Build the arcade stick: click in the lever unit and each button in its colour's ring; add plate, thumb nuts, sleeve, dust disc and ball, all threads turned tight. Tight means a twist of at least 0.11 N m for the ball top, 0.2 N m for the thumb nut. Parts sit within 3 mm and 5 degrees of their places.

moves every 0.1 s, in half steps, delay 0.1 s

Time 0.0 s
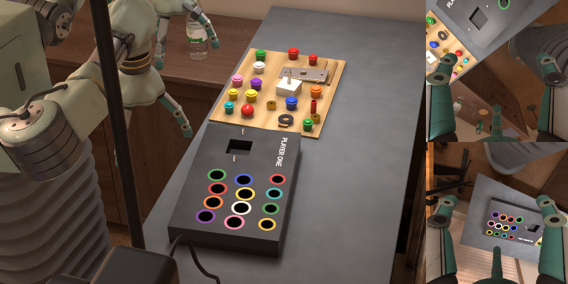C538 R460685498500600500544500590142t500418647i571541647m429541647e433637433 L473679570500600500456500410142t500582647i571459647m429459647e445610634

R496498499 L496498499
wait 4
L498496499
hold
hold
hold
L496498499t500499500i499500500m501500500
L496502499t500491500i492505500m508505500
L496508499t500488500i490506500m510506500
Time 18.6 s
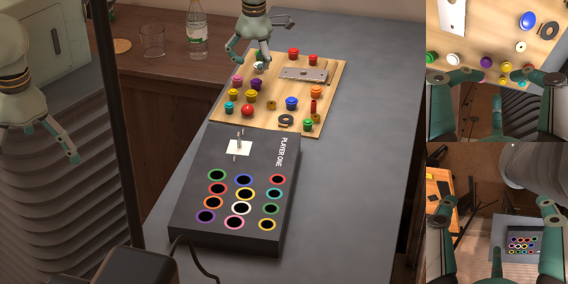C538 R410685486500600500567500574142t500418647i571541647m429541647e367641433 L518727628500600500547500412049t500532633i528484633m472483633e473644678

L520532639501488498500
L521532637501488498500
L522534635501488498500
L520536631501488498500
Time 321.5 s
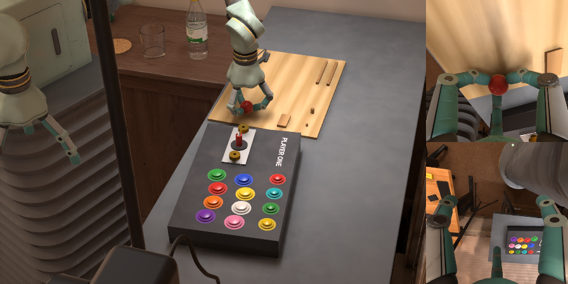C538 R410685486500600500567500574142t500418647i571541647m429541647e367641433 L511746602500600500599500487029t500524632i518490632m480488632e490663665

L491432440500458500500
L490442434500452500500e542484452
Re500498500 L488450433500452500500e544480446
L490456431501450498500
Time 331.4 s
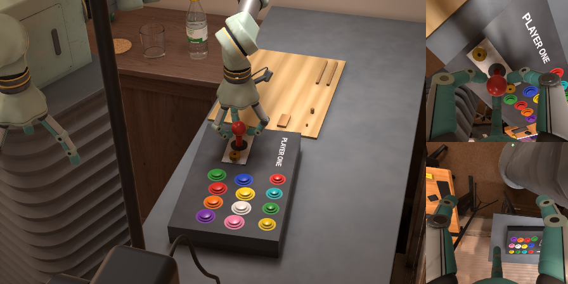C538 R410685486500600500567500574142t500418647i571541647m429541647e367641433 L505728554500600500593500464038t500527633i523486633m477486633e514659623

L497498500500348500500
L499498502500346500500
L499498502500346500500e499522494
L499496502501346498500
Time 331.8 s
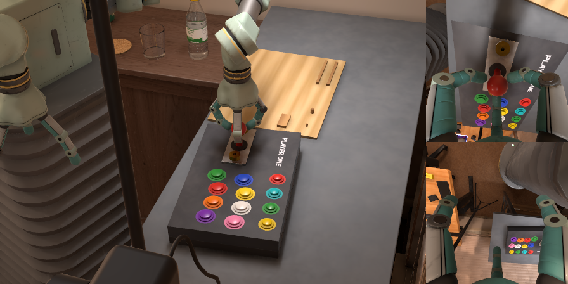C538 R410685486500600500567500574142t500418647i571541647m429541647e367641433 L505728554500600500584500554038t500527633i523486633m477486633e513663624

L497496500501346498500
L497496500500346500500
L497498500500354500500
L497498500500394500500
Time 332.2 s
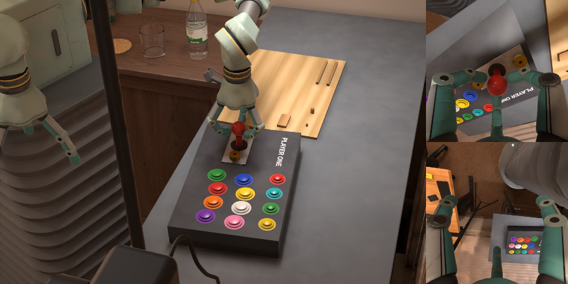C538 R410685486500600500567500574142t500418647i571541647m429541647e367641433 L505728554500600500515500599038t500527633i523486633m477486633e513667624

L499498502500438500500
L497498500
hold
hold
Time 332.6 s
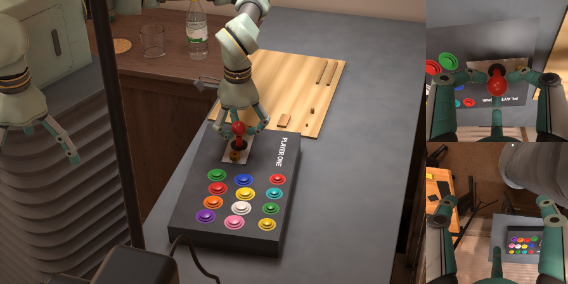C538 R410685486500600500567500574142t500418647i571541647m429541647e367641433 L505728554500600500479500598038t500527633i523486633m477486633e513670624

hold
L497488500t500495500i495503500m504503500
L497480500500508500500
L497478500500548500500t500495500m505503500
L497484500500592500500t500501499i499501499m501501499
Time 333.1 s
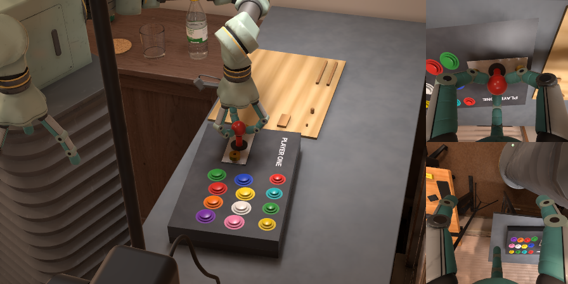C538 R410685486500600500567500574142t500418647i571541647m429541647e367641433 L505727554500600500480500598032t500524633i520488634m479488633e513669624

L497492500500630500500t500499498i496503497m504502497e504468495
L497496500500642500500t500497497i493504495m507504495
L497500500500622500500t500494497i492505495m509505495
L499502502500598500500i492505495
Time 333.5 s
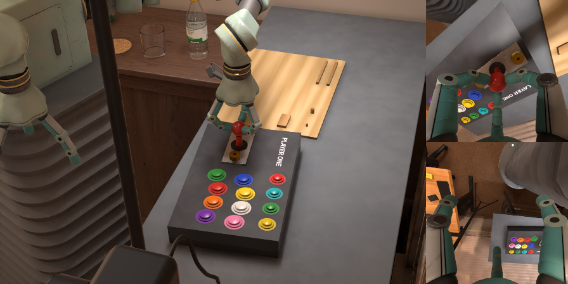C538 R410685486500600500567500574142t500418647i571541647m429541647e367641433 L505726554500600500544500590028t500523632i518489632m481490632e513665624

L499502502500598500500
L497502500500616500500
L498502499500638500500
L498502499500648500500
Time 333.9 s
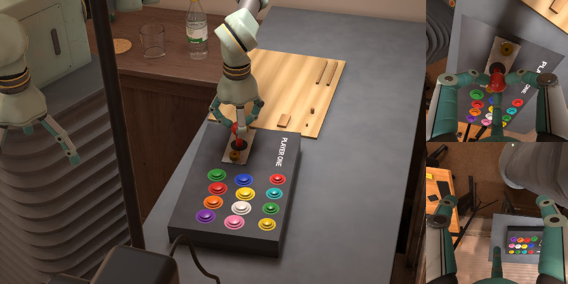C538 R409685486500600500567500574142t500418647i571541647m429541647e367641433 L505726554500600500586500551028t500523632i518489632m481490632e513662624

L498502499499652502500
L498502499499652502500e500476493
L498502499499654502500
L498502499500654500500
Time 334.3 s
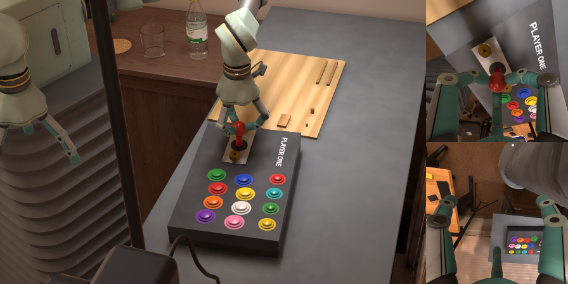C538 R410685486500600500567500574142t500418647i571541647m429541647e367641433 L505726554500600500596500472028t500523632i518489632m481489632e514659623

L498502499500654500500
L497502498500654500500
L497502498500654500500
L496502499499654502500e500476490
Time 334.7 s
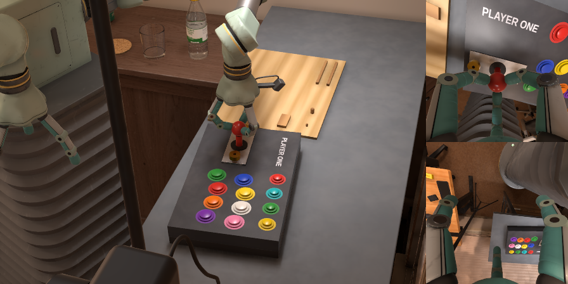C538 R410685486500600500567500574142t500418647i571541647m429541647e367641433 L505726554500600500543500410028t500523632i518489632m481489632e514655623

L496502499499654502500
L496502499499654502500
L496502499500654500500
L496502499500654500500
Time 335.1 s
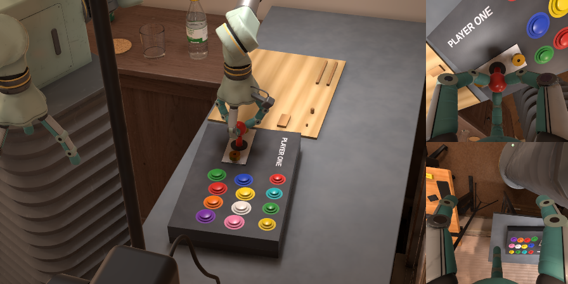C538 R410685486500600500567500574142t500418647i571541647m429541647e367641433 L505726554500600500462500408028t500523632i518489632m481489632e513651622

L496502499500654500500
L496502499500654500500
L494502501500654500500e500478487
L494502501500654500500
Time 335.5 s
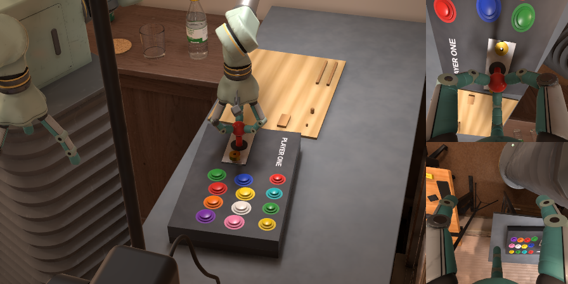C538 R410685486500600500567500574142t500418647i571541647m429541647e367641433 L505726554500600500406500466028t500523632i518489632m481489632e513648621

L494502501500654500500
L494502501500654500500
L496502502500654500500
L496502502500646500500
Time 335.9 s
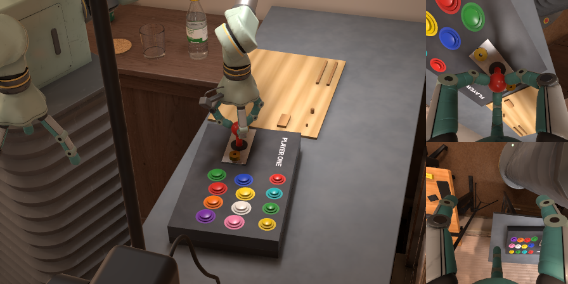C538 R410685486500600500567500574142t500418647i571541647m429541647e367641433 L505726554501600500412501548028t500523632i518489632m481490632e513644620

L496500502502608501500i493507495m509503495
hold
hold
hold
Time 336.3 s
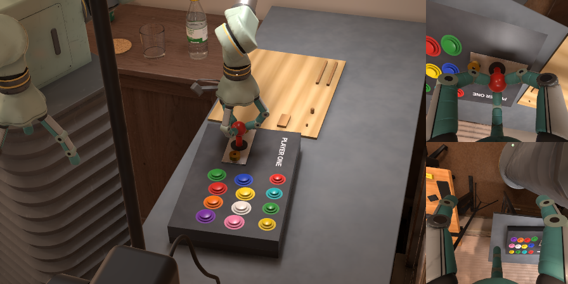C538 R410685486500600500567500574142t500418647i571541647m429541647e367641433 L505726554500600500451500587028t500523632i518489632m481489632e513642619

hold
L497500500500500500500
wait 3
Lt500497499i496503498m504502498
Lt500499500i499500500m501500500
Lt500502500i501499500m499499500
Lt500503500i503498500m497498500
Lt500504500m497498500
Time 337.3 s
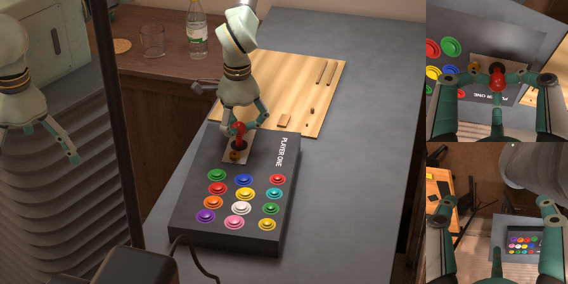C538 R410685486500600500567500574142t500418647i571541647m429541647e367641433 L505726554500600500453500588029t500523632i518489632m481489632e513642619

Lt500502500i503499500
Li502499500m498499500
Li502499500
L496496502500476500500t500500501m499499501e500496497
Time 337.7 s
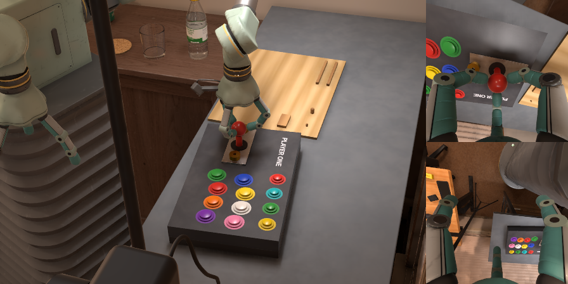C538 R410685486500600500567500574142t500418647i571541647m429541647e367641433 L505726554500600500453500588036t500527632i522487632m478487632e513642619

L497496500500432500500i501500501
L497496500500390500500
L497496500500364500500
L499498502500356500500
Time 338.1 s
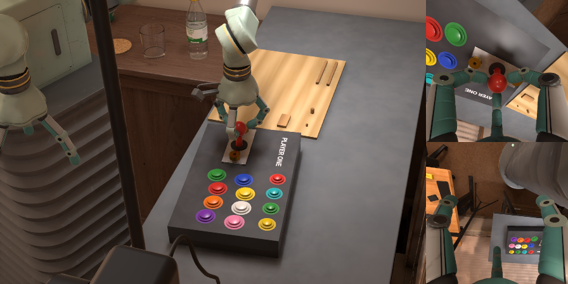C538 R410685486500600500567500574142t500418647i571541647m429541647e367641433 L505726554500600500424500566038t500527633i523487633m477486633e513642619

L499498502501352498500
L499498502501352498500
L497498500501352498500
L497498500500352500500
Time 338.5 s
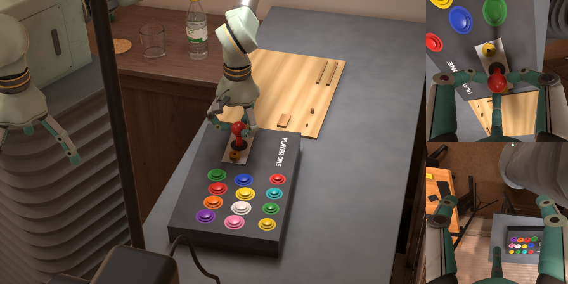C538 R410685486500600500567500574142t500418647i571541647m429541647e367641433 L505726554500600500400500491038t500527633i523487633m477486633e513646620

L497498500500352500500e502516501
L497498500500352500500
L499496502501352498500
L497496500501352498500
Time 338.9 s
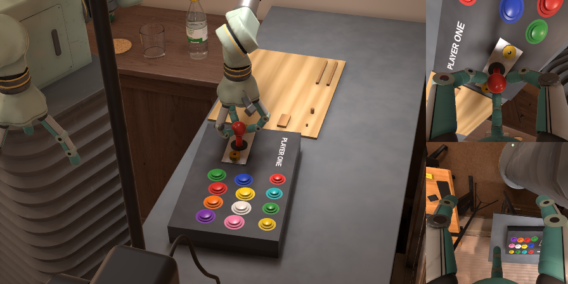C538 R410685486500600500567500574142t500418647i571541647m429541647e367641433 L505726554500600500437500422038t500527633i523487633m477486633e513649621

L497496500501352498500
L497498500501352498500
L499498502501352498500
L498498503500350500500
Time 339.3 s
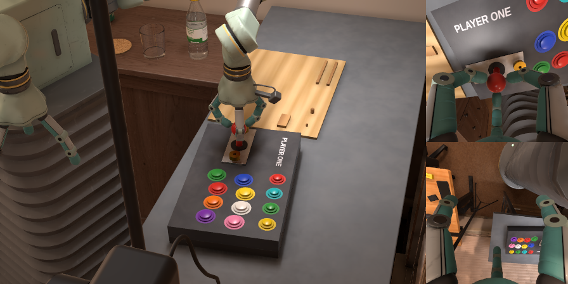C538 R410685486500600500567500574142t500418647i571541647m429541647e367641433 L505726554500600500513500401038t500527633i523487633m477486633e514653622

L499498502498350499500
L497498500498352499500e500520503
L497498500501352498500
L497498500501352498500
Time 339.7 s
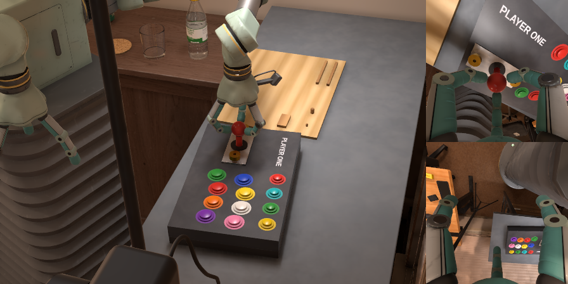C538 R410685486500600500567500574142t500418647i571541647m429541647e367641433 L505726554500600500581500441038t500527633i523487633m477486633e514657623

L497496500500352500500
L497498500500352500500
L497496500500352500500
L497498500500352500500
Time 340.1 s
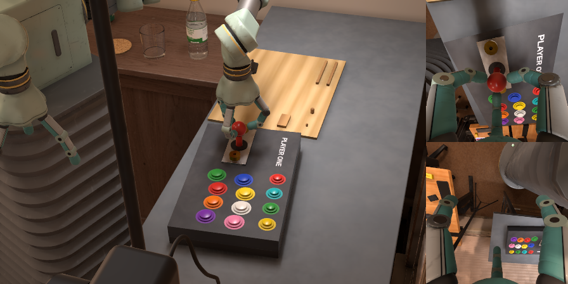C538 R410685486500600500567500574142t500418647i571541647m429541647e367641433 L505726554500600500598500518038t500527633i523487633m477486633e514660624

L497498500500352500500e500520500
L497498500500352500500
L499498502500352500500
L499498502500352500500
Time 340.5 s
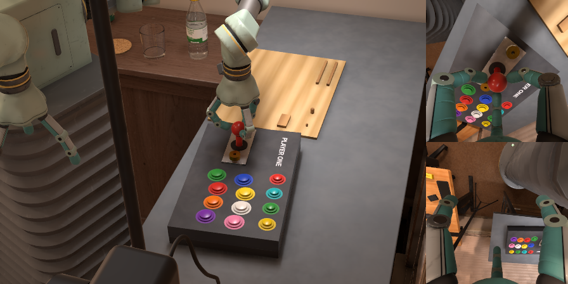C538 R410685486500600500567500574142t500418647i571541647m429541647e367641433 L505726554500600500555500584038t500527633i523487633m477486633e513664624

L497498500500352500500
L497496500500376500500
L497496500500418500500
hold
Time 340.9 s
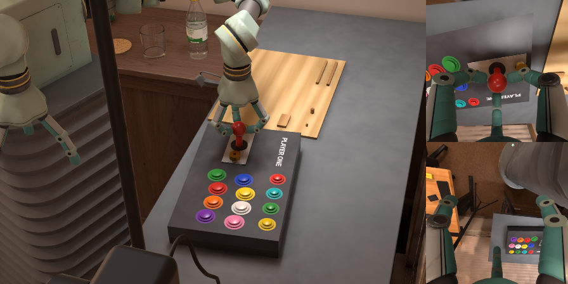C538 R410685486500600500567500574142t500418647i571541647m429541647e367641433 L505726554500600500482500598038t500527633i523487633m477486633e513668624

hold
hold
hold
Lt500495500i496502500m504502500
L497496500500508500500i495502500m504503500
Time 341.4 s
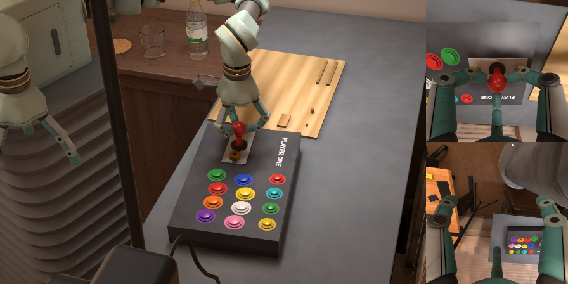C538 R410685486500600500567500574142t500418647i571541647m429541647e367641433 L505726554500600500472500596037t500527633i523487633m477486633e513669624

L497494500500546500500t500495500i495502500m505503500
L497494500500592500500t500499500i495503500m505503500
L497496500500630500500t500502500i495503500m500500499
L497498500500642500500t500500499i497502498m503501498
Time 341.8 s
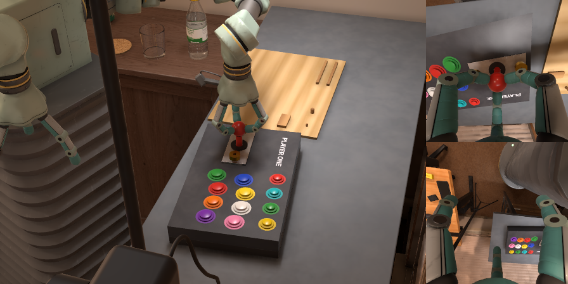C538 R410685486500600500567500574142t500418647i571541647m429541647e367641433 L505726554500600500490500599029t500522633i519489633m480489634e513668624

L497500500500620500500t500496497i495503495m507503495
L499504502500596500500t500493496i492506493m510505494
L499504502500598500500
L499502502500616500500t500494497i493505495m508505496
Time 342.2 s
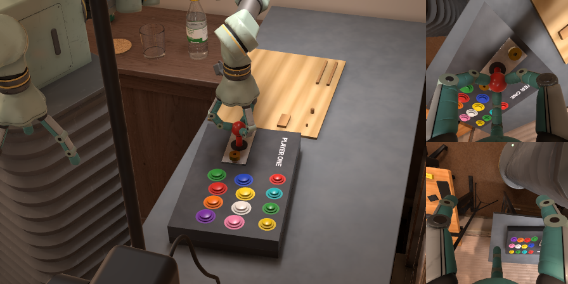C538 R410685486500600500567500574142t500418647i571541647m429541647e367641433 L505726554500600500560500580028t500523632i517489632m481489632e513665624

L499502502500638500500i492506495
L499502502500648500500m508506495e504472495
L499502502500652500500
L500502500500654500500
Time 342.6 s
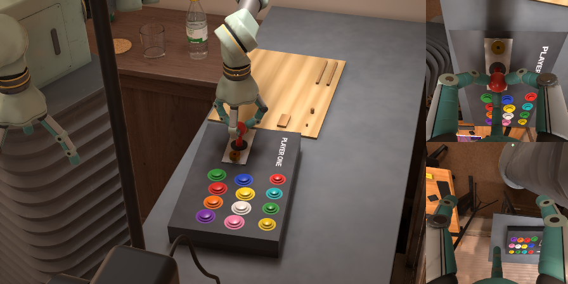C538 R409685486500600500567500574142t500418647i571541647m429541647e367641433 L505726554500600500598500520028t500523632i517489632m481489632e513662624

L498502499500654500500
L498502499500654500500
L498502499500654500500
L498502499500654500500
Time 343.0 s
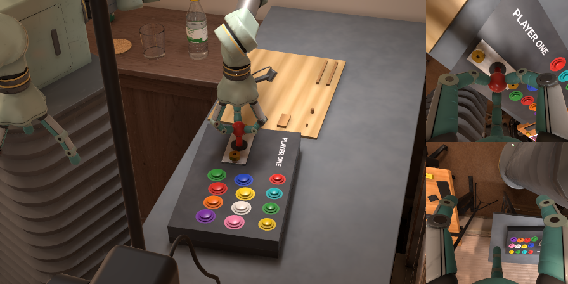C538 R410685486500600500567500574142t500418647i571541647m429541647e367641433 L505726554500600500581500441028t500523632i518489632m481489632e514658623

L498500499500654500500
L497500498500654500500e501474488
L497500498500654500500
L497500498500654500500
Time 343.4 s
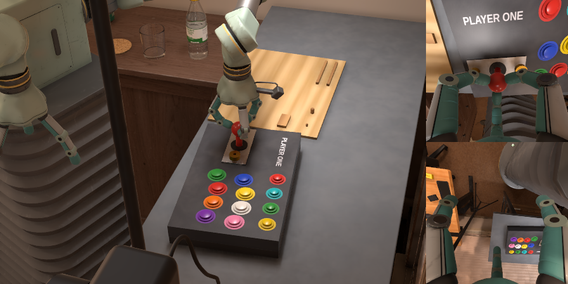C538 R410685486500600500567500574142t500418647i571541647m429541647e367641433 L505726554500600500510500401028t500523632i517489632m481489632e514655623

L497500498500654500500
L496500499500654500500
L494500498500654500500
L494500498500654500500
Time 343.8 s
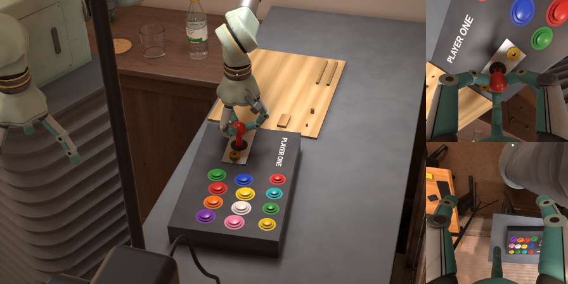C538 R410685486500600500567500574142t500418647i571541647m429541647e367641433 L505726554501600500433500426028t500523632i517489632m481489632e514651622

L494500498500654500500e499478484
L496500499500654500500
L494500501502654501500
L494500501502654501500
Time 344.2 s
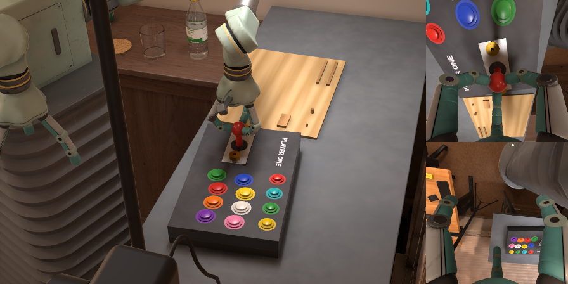C538 R410685486500600500567500574142t500418647i571541647m429541647e367641433 L505726554501600500401501489028t500523632i517489632m481489632e513647621

L494500501502654501500
L494500501499646502500e498476486
L494500501499608502500t500493496i494507495
hold
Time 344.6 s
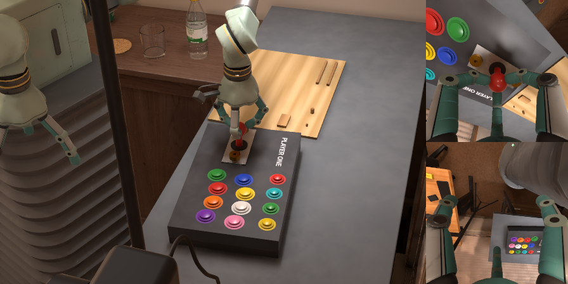C538 R410685486500600500567500574142t500418647i571541647m429541647e367641433 L505726554500600500432500573028t500523632i517489632m481489632e513644620

L496500502500524500500
hold
hold
hold
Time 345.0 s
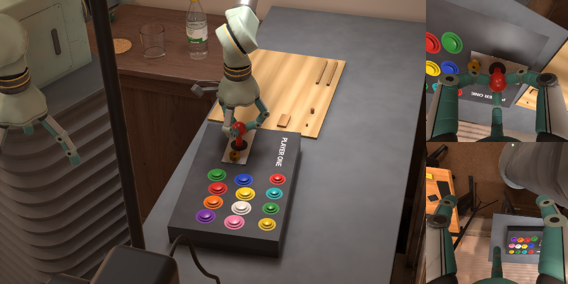C538 R410685486500600500567500574142t500418647i571541647m429541647e367641433 L505726554500600500446500584028t500523632i517489632m481489632e513642619

Lt500496498i497504498m504503498
Lt500501500i499500500m501500500
L496498502t500502500i501499500m499499500
Lt500503500i503499500m497498500
Lt500504500i504498500m496498500
hold
Lt500501500i503498500
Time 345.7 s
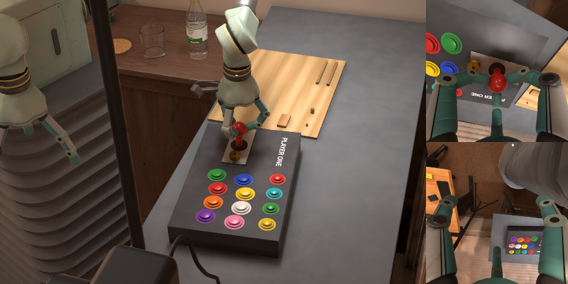C538 R410685486500600500567500574142t500418647i571541647m429541647e367641433 L505726554500600500446500584035t500527632i520487633m478487632e513642619

Li502499500
L497498500500476500500i502500500
L497498500500430500500
L497498500500386500500
L497498500501360498500
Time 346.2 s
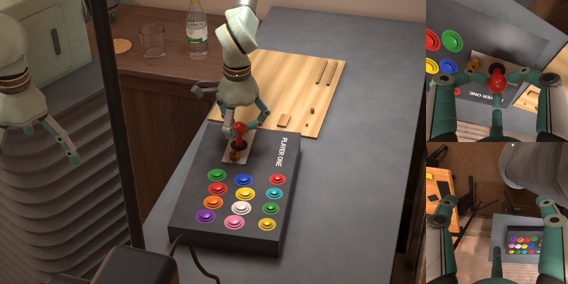C538 R410685486500600500567500574142t500418647i571541647m429541647e367641433 L505726554500600500437500578038t500527632i523486633m477487632e513642619

L499496502501350498500
L499496502501348498500
L499496502500346500500
L497498500500348500500
